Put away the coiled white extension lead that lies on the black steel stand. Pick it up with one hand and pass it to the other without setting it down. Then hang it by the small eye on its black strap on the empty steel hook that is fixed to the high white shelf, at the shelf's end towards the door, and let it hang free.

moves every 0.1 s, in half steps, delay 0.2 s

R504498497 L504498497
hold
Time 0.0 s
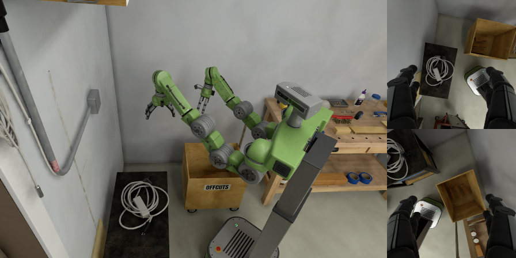C540 R541754616488599499526504597126t518426647i518574647m482574647r482426647e600725569 L475720539497598517597499525126t518574647i518426647m482426647r482574647e532696487

hold
hold
hold
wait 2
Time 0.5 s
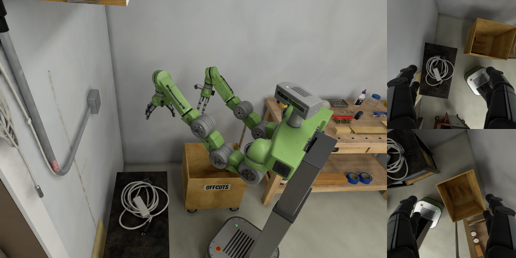C540 R541754616488599499526504597126t518426647i518574647m482574647r482426647e600725569 L475720539497598517597499525126t518574647i518426647m482426647r482574647e532695487

hold
hold
hold
hold
hold
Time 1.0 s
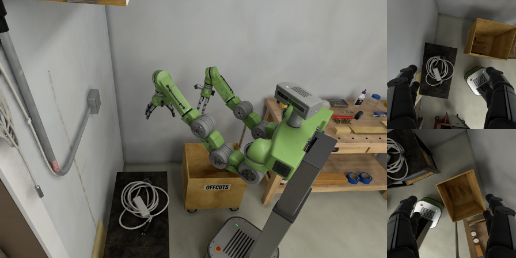C540 R541754616488599499526504597126t518426647i518574647m482574647r482426647e600725569 L475720539497598517597499525126t518574647i518426647m482426647r482574647e532695487

hold
hold
hold
hold
hold
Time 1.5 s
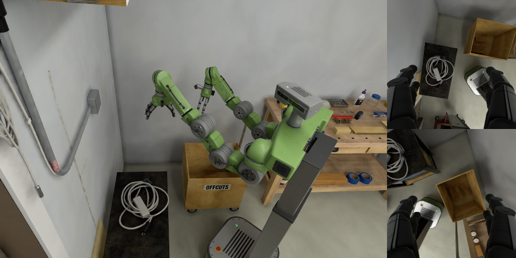C540 R541754616488599499526504597126t518426647i518574647m482574647r482426647e600725569 L475720539497598517597499525126t518574647i518426647m482426647r482574647e532695487

hold
hold
hold
hold
hold
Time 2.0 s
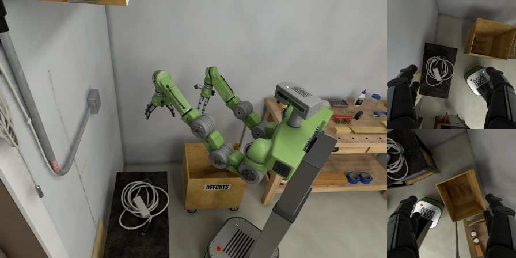C540 R541754616488599499526504597126t518426647i518574647m482574647r482426647e600725569 L475720539497598517597499525126t518574647i518426647m482426647r482574647e532695487

hold
hold
hold
hold
hold
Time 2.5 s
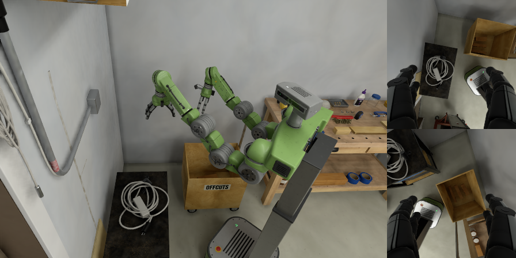C540 R541754616488599499526504597126t518426647i518574647m482574647r482426647e600725569 L475720539497598517597499525126t518574647i518426647m482426647r482574647e532695487

hold
hold
hold
hold
hold
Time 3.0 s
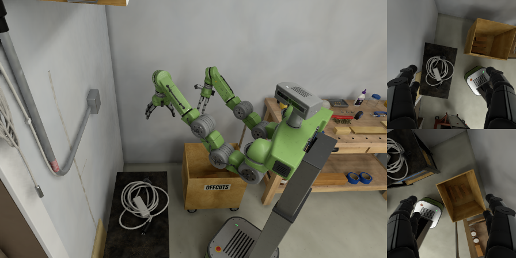C540 R541754616488599499526504597126t518426647i518574647m482574647r482426647e600725569 L475720539497598517597499525126t518574647i518426647m482426647r482574647e532695487

hold
hold
hold
hold
hold
hold
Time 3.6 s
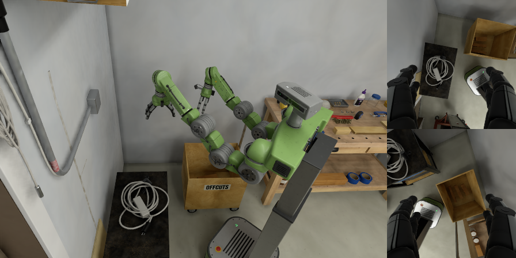C540 R541754616488599499526504597126t518426647i518574647m482574647r482426647e600725569 L475720539497598517597499525126t518574647i518426647m482426647r482574647e532695487

hold
hold
hold
hold
hold
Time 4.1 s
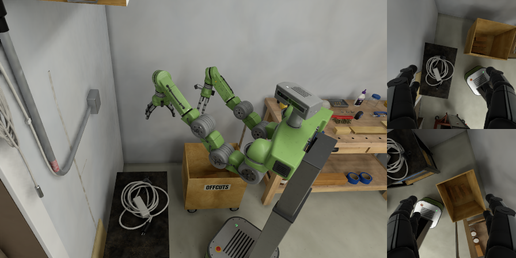C540 R541754616488599499526504597126t518426647i518574647m482574647r482426647e600725569 L475720539497598517597499525126t518574647i518426647m482426647r482574647e532695487

hold
hold
hold
hold
hold
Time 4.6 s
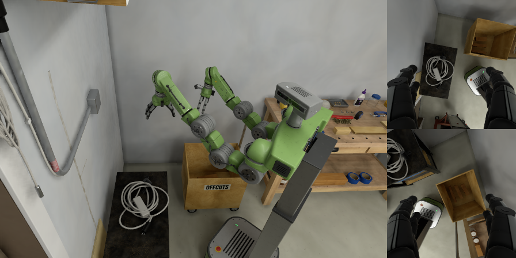C540 R541754616488599499526504597126t518426647i518574647m482574647r482426647e600725569 L475720539497598517597499525126t518574647i518426647m482426647r482574647e532695487

hold
hold
E489494
E472485
E460479
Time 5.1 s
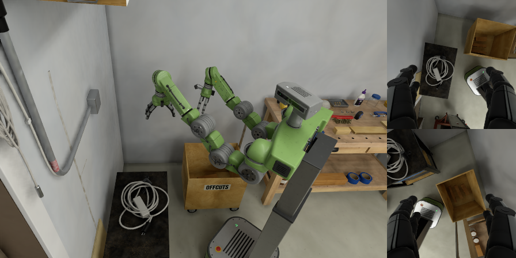C540 R541754616488599499526504597126t518426647i518574647m482574647r482426647e600725569 L475720539497598517597499525126t518574647i518426647m482426647r482574647e532695487

L504500497 E465481
hold
hold
hold
hold
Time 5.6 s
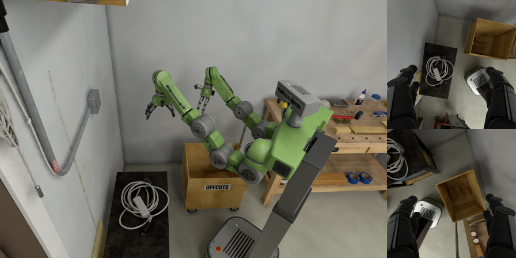C540 R541754616488599499526504597126t518426647i518574647m482574647r482426647e600725569 L475720539497598517597499525126t518574647i518426647m482426647r482574647e532696487

hold
hold
hold
R503500497
R503506497e497510503 L503506497e497510503
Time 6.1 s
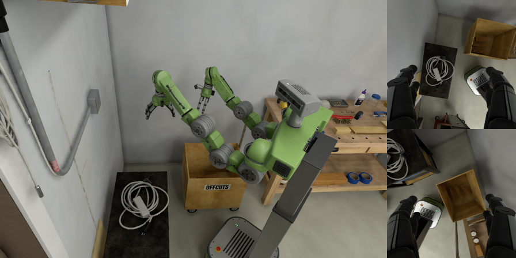C540 R541754616488599499526504597126t518426647i518574647m482574647r482426647e600725569 L475720539497598517597499525126t518574647i518426647m482426647r482574647e532696487

R503516497e497520503 L503518497e497522503
R503530499e497532503 L503530497e497534503
R503540499e497542503 L503540497e497544503
R503548499e497550503 L503550497e497552503
R503552499e497556503 L503554497e497556503
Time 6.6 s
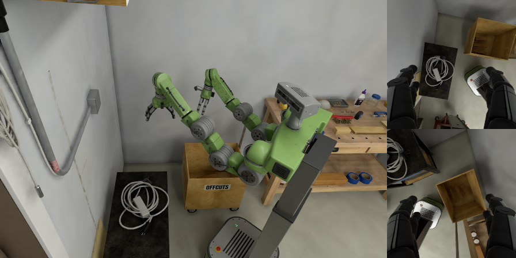C540 R541758616488599499526504597126t518426647i518574647m482574647r482426647e600729569 L475724539496598517597499525126t518574647i518426647m482426647r482574647e532700487

R503548497e497550503 L505548498e497552503
R503540497e497544501 L505540498e497544503
R503538497e497542503 L503538497e497542503
R503540497e497542503 L503540497e497544503
R503540497e497542503 L503540497e497544503
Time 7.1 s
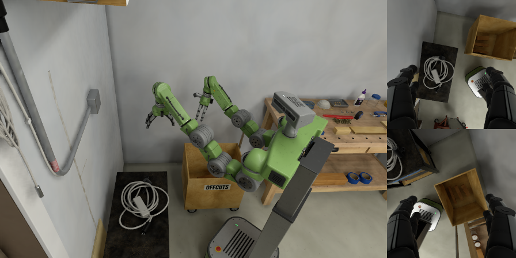C540 R541771616488599499526504597126t518426647i518574647m482574647r482426647e600742569 L475738539497598517597499525126t518574647i518426647m482426647r482574647e532713487

R503540497e497542503 L503540497e497542503
R503538499e497540503 L503540497e497542503
R503536499e497538503 L503536497e497540503
R503534497e497538503 L503534497e497538503
R503534497e497538503 L503534497e497538503
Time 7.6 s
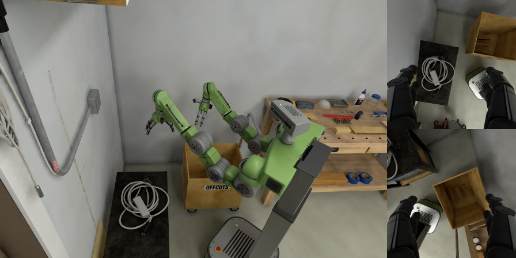C540 R541782616488599499526504597126t518426647i518574647m482574647r482426647e600753569 L475749538497598517597499525126t518574647i518426647m482426647r482574647e532724487

R503534497e497538503 L503536497e497538503
R503534499e497536503 L503536499e497538503
R503530499e497532503 L503530499e499534502
R503518499e497522503 L505518498e499524502
L505506498
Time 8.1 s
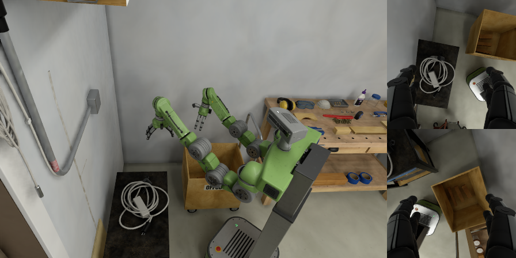C540 R541792616488599499526504597126t518426647i518574647m482574647r482426647e600763569 L475759538497598517597499525126t518574647i518426647m482426647r482574647e532734487

Re497504503 Le497504503
hold
R503500497
hold
hold
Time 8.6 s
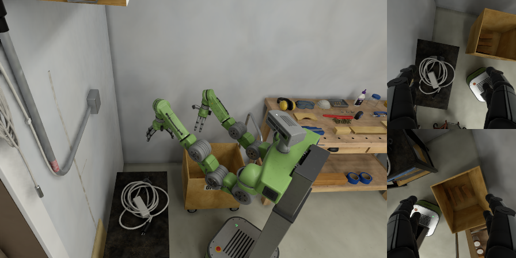C540 R541795616488599499526504597126t518426647i518574647m482574647r482426647e600766570 L475761538497598517597499525126t518574647i518426647m482426647r482574647e532737487

hold
hold
R498504489503488499500t500504500i500496500m500496500r500504500 Lt500496500i500504500m500504500r500496500
R493512477507474498500t500509500i500491500m500491500r500509500 Lt500495500i500505500m500505500r500495500
R487520466510460495500t500512500i500488500m500488500r500512500 Lt500495500i500505500m500505500r500495500
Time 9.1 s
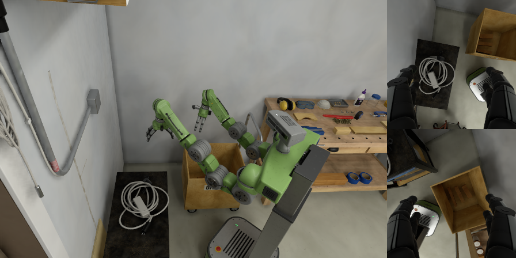C540 R541795616488599499526504597126t518426647i518574647m482574647r482426647e600766569 L475761539497598517597499525126t518574647i518426647m482426647r482574647e532737487

R479522457511448493500t500510500i500489500m500489500r500511500 Lt500497501i500505502m500505502r500495502
R478524454513442492500t500507500i500489500m500489500r500511500 Lt500488503i500518504m500518504r500482504
R478526454513442492500t500506500i500489500m500489500r500511500 Lt500500501i500503501m500503501r500497501
R478524454512444491500t500505500i500489500m500489500r500511500e488512466 Lt500494502i500512502m500512502r500488502
R478522454512444491500t500506500i500489500m500489500r500511500e490510467 Lt500506498i500491497m500491497r500509497
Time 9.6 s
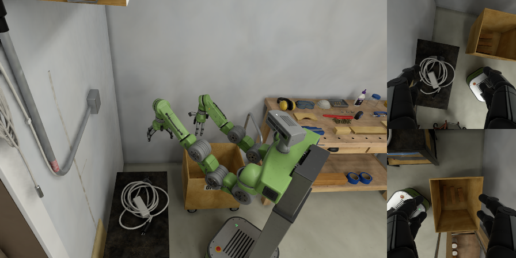C540 R537800608492600505486494599103t518440647i518559647m482559647r482441647e598770562 L475762538497598517597499525115t518566648i518435648m482435648r482565648e532737487

R476522453511442493500t500507500i500489500m500489500r500511500e490514467
R477524452511442493500t500508500i500489500m500489500r500511500e492516468
R478524454512442491500t500509500i500489500m500489500r500511500e492516468
R478524454512444491500t500509500i500495500m500495500r500505500e492516470
R478522454513444492500t500509500i500495500m500495500r500505500e492516468
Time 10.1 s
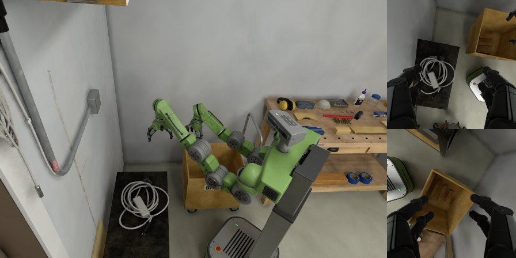C540 R530807595495599513436487576077t518450647i518543647m482543647r482457647e596774552 L475762538497598517597499525118t518568647i518434647m482434647r482566647e532737487

R478522454513442492500t500508500e495516466
R479524452512442491500t500502499i500493499m500493499r500507499e494516468
R477524452512444491500t500512497i500480495m500480495r500520495e494516468
R477522452512444491500t500501500i500499500m500499500r500501500e496516469
R479522452513444492500t500502501i500505501m500505501r500495501e498516470
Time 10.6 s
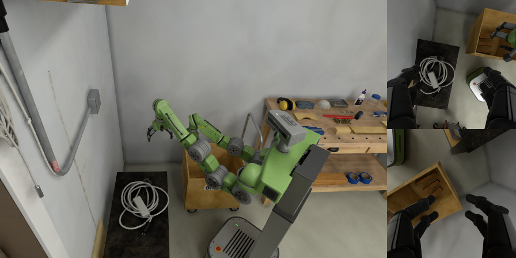C540 R523814583494597522405488529056t518462647i518535647m482535647r482465647e595778543 L475762538497598517597499525120t518568647i518433647m482433647r482567647e532737487

R479522452513444492500i500511502m500511502r500489502e498516470
R477522452513444492500e497514471
R477522452513442492500e499514472
R479522452514444490500e499514472
R479522450514444490500e499516472
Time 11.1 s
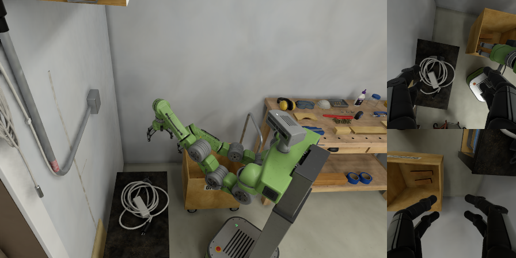C540 R516820570489595529403496475053t518465647i518534647m482534647r482466647e595782534 L475762538497598517597499525120t518568647i518433647m482433647r482567647e532737487

R477522450515444493500e501516473
R477522450515444493500e503514473
R480522448516444491500e503514473
R480522448518444491500e502514475
R478520448517444493500e504514476
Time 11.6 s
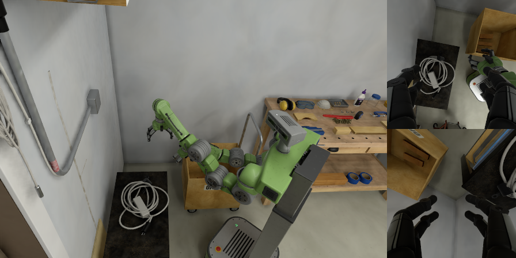C540 R509826557480592534430511429054t518465647i518535647m482535647r482465647e596786526 L475762538497598517597499525120t518568647i518433647m482433647r482567647e532737487

R479522446517444493500e504514476
R481522447519444494500e503514478
R481522447520444492500e503514478
R481520447519446494500e503514480
R481520447521446495500e507514481
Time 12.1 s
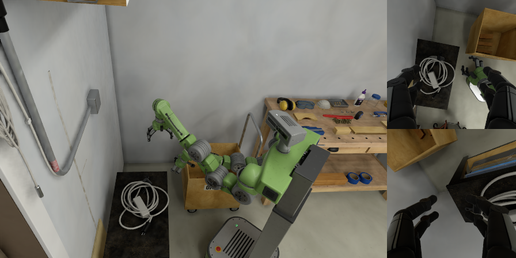C540 R502833542469588536477530407054t518465647i518535647m482535647r482465647e598790520 L475762538497598517597499525120t518568647i518433647m482433647r482567647e532737487

R481522445521446495500e507512481
R482522443521446495500e504512482
R482520443523446495500e504510482
R481520445525446496500
R482522443524446498500
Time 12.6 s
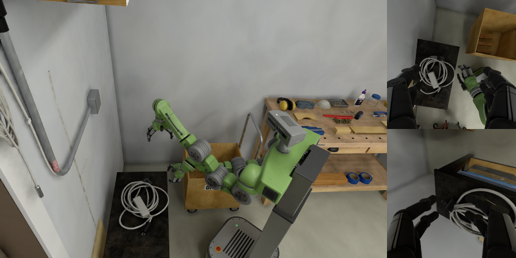C540 R495839527456583534526548416054t518465647i518535647m482535647r482465647e600793514 L475762538497598517597499525120t518568647i518433647m482433647r482567647e532737487

R484522442524446498500
R484520442524446498500
R484520442526446498500
R486520442525448500500
R489518447523454502500
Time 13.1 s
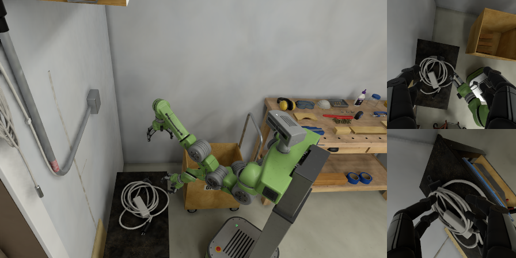C540 R489845511443578527563562453054t518465647i518535647m482535647r482465647e601797509 L475762538497598517597499525120t518568647i518433647m482433647r482567647e532737487

R490514456518462502500
R492508468514472503500
R497504478510480501500
R500502489
hold
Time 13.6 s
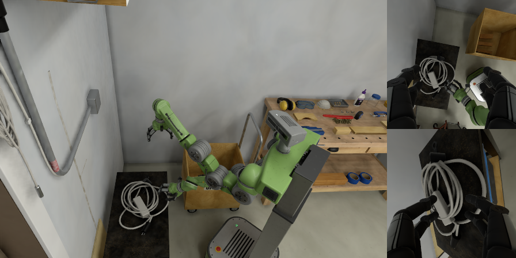C540 R485849498434573518573568494054t518465647i518535647m482535647r482465647e601799506 L475762538497598517597499525120t518568647i518433647m482433647r482567647e532737487

hold
hold
hold
hold
R504496499 L507496498
